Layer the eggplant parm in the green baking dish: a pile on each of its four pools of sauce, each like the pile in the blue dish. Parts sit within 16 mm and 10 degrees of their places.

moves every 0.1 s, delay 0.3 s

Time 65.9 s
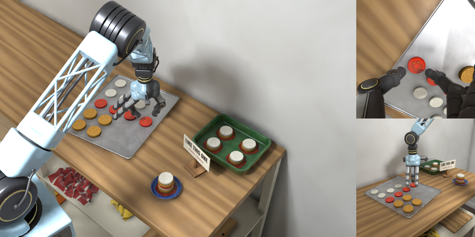C545 R463818578499600500401499487044t500465676i530625657m500532678r470623658e456666498

hold
R498511500
R498522500t500501500m500498500
R498523500t500505500m500495500
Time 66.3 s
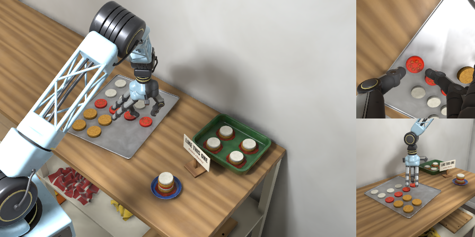C545 R462819578499600500401499487044t500465676i530625657m500532678r470623658e455666498

R500514500m500495500
R500505499t500505500m500495500
R500502499t500504500m500495500
Rt500504500m500495500
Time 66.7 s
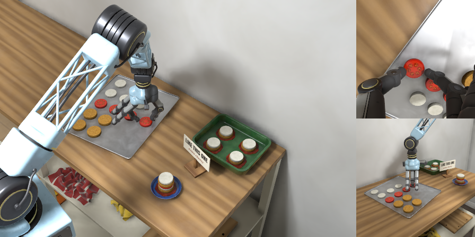C545 R462826578499600500401499487039t500467676i530625657m500530678r470623658e456670501

Rt500505500
Rt500502500i500499501m500496499r500501499
Rt500503499i500493506m500492498r500497502
R500500500t500503499r500494505
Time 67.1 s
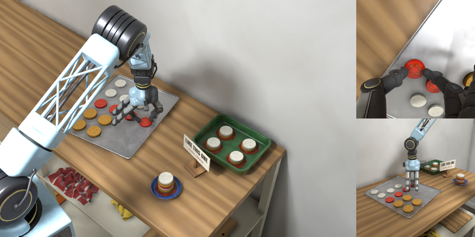C545 R462826578499600500401499487031t500472676i530625657m500525678r470623658e456671501

R500493500i500492506r500494505
R502484499i500492506r500497503
R512474496i500492506r500498501
R525471491i500492505
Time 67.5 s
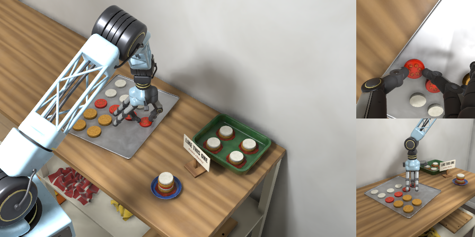C545 R462826578499600500401499487029t500472676i530619662m500524678r470616664e456671501

R540475486i500492505r500497502
R549481483r500494504e518494477
R553487482i500495503m500495498
R554490482
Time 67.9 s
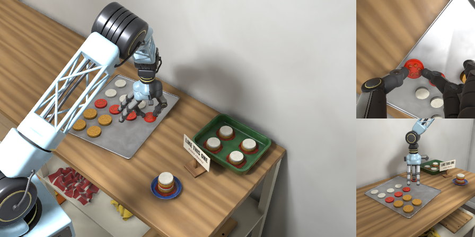C545 R468816576499600500401499487028t500472676i530609669m500523678r470613667e457666496

R555493482
R556495481r500498501
R555497481
R556498481
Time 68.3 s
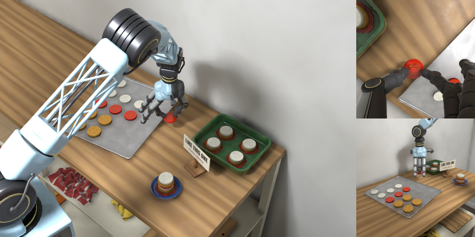C545 R490811569498600500401498487027t500472676i530603672m500522678r470607670e466665487

R556498482r500498501
R556499481
R555499481
R555500481
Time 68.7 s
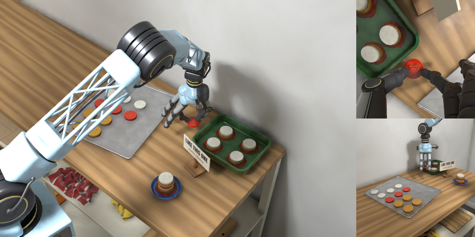C545 R513810562498600500401498487026t500472676i530603672m500522678r470605671e475669479

R555501482
R555503482
R554503482
R553504482
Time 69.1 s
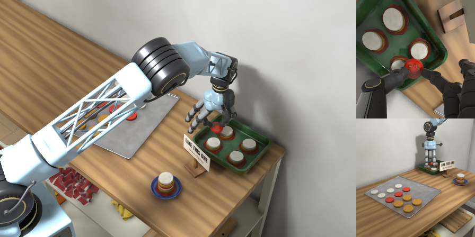C545 R535809554498600500401498487026t500472676i530603672m500522677r470604672e484677473

R546504484r500498501
R536504488
R520502494
R507501498
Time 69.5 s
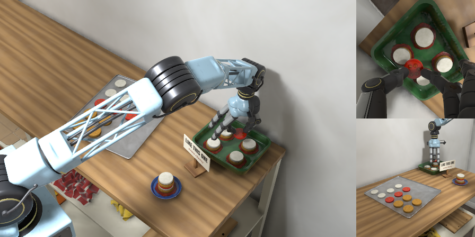C545 R557811548498600500401498487026t500473676i530603672m500522677r470604672e491688469

hold
hold
R500512501
R500522501r500501500
